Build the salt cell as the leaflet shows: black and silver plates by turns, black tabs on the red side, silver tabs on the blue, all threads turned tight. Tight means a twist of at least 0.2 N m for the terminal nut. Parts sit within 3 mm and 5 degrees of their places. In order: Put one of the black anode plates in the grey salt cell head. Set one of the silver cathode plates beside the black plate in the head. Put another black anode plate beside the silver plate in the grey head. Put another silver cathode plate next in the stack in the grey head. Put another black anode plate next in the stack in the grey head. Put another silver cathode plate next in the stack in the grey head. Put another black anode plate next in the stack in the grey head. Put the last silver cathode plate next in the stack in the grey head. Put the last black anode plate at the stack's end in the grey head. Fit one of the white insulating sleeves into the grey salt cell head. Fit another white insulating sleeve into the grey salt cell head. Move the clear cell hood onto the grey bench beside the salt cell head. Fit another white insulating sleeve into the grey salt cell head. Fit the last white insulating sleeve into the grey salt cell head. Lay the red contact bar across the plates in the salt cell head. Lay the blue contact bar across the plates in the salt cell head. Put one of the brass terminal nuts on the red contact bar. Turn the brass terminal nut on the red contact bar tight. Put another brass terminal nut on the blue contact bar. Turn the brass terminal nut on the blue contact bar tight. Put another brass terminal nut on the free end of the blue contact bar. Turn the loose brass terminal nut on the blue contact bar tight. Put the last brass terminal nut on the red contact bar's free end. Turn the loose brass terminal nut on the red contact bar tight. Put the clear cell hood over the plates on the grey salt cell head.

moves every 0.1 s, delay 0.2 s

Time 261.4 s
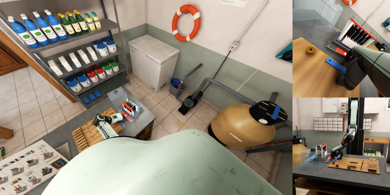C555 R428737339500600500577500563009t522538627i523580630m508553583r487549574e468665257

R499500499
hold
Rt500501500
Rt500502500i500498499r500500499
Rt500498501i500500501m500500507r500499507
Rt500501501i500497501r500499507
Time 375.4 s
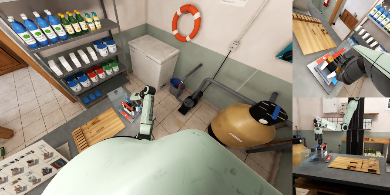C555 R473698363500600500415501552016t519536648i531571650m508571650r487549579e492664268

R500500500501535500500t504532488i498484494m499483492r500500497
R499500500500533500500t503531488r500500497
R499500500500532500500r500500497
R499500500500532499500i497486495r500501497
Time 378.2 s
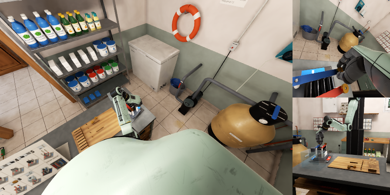C555 R473698363500600500599500517012t516539648i531570649m506570650r486552567e473660275

R500499499500496500500t500499500i500501500m500501500
R499500499500493500500
R500501499500480500500t500500499i499501499m500500499
R500500500500465500500t500499500m500501500
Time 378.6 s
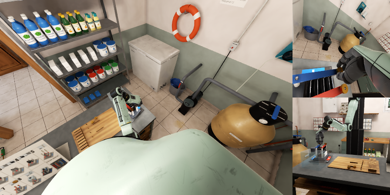C555 R473698363500600500597500523016t517537648i531571650m506572651r486552567e474661273

R500499499500459500500t500496500i500504500m499504500
R500499499500460500500t501495500i500507500m501508499r500498505
R500500500501462501500t502496500i500508500m501508499r501496508
R500500501501464501500t502499501i500504501m502504500r500497509
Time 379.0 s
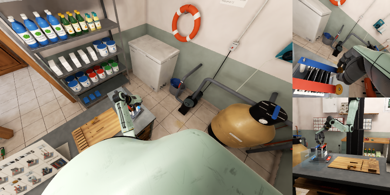C555 R473698363501600499578500562019t517535648i531574649m506574651r486552567e479665264

R500500500501465500500t502501501i500501501r500499507
R500500500501466500500m501499500r500500505
R500500500500467501500i500499500
R501500500500468501500t500503500i500498500m500497500
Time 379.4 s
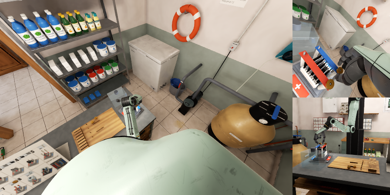C555 R473698363501600499533500595029t519532649i531580650m507580650r486548577e485668254

R501500500501468501500t500506500i500495500m500495500
R500500500500468501500i500495500
R500500501500475501500t500505500i500495500m500495500
R501500501500490501500t500499500i500495500m500495500
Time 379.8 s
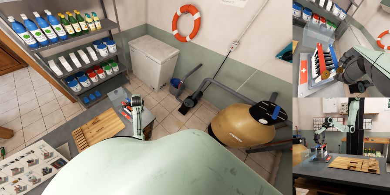C555 R473698363501600500476500597022t519536649i531577650m508576650r487548579e488668254

R500500501500501500500i500495500m500495500
R500500500500505500500i500495500m501500500
R500500500500511500500t501515496i499496498m500496498r500500499
R500500499500521500500t503528491i498491496m499491495r500500497
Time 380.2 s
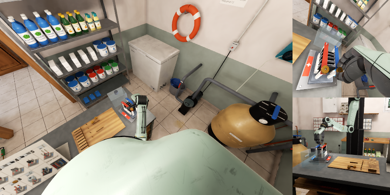C555 R473698363500600500463500593018t519535649i531572650m508572650r487548579e488668255

R500500499500529500500t504535487i497488494m499486493r500500496
R500499500500532500500t505525491i498490496m499489495
R500499501500532500500t508526491i498489496m500488494r500500497
R501499501500532500500t511528490i498488496m499485493r500500497
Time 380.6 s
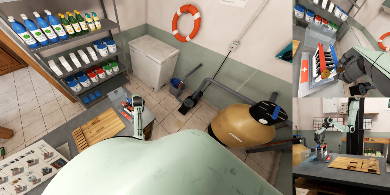C555 R473699363500600500498500600013t515539648i531571649m508573650r487548576e487668252

R501499501500533500500t513532488i497487495m499483492r500500497
R499499501500528499500t514533487i497485495r500501497
R498499501500515499500i496484494r500501497
Rt516533487r500501497
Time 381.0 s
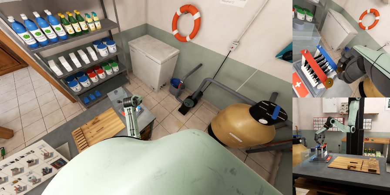C555 R473699363500600500545500590011t512540648i532571650m508570648r487548573e483668255

hold
Rt517533487m500487494r500501498
R500500501499507500500t513532487i496485494r500501498
R500500501499522500500
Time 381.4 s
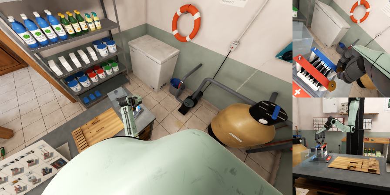C555 R473699363500600500551499586012t516540648i532570650m507571649r487550569e483667256

R500500501500533500500
R500500501500529500500
R500499500500515500500
hold
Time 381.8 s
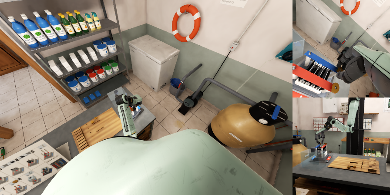C555 R473699363500600501577500564013t517539648i531570650m508572649r487551568e479665263

Rt515532487m498484493r500501500
hold
R501500500499511500500
R501500500499529500500
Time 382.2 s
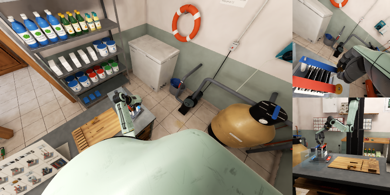C555 R473698363500600501581500558013t516540648i531570650m507572649r487551568e479665264

R501500500500537500500t514533486
R501500499500525500500
hold
Rt500528488i497486494m501480491
